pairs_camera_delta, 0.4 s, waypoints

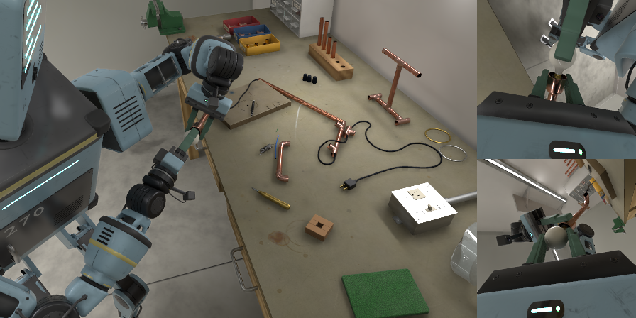R -124 -58 980, 46 -76 46, -35 32 88, 39. L -117 -75 1018, -41 77 49, -89 -44 -5, 32. Camera 727, -3 -76 -65

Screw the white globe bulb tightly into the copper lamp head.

R: position x=+0 y=-1 z=+1 rotation rx=-0.4 ry=+0.2 rz=-0.1 grip=+11 | L: position x=+0 y=+0 z=+0 rotation rx=+0.1 ry=+0.0 rz=-0.1 grip=-31
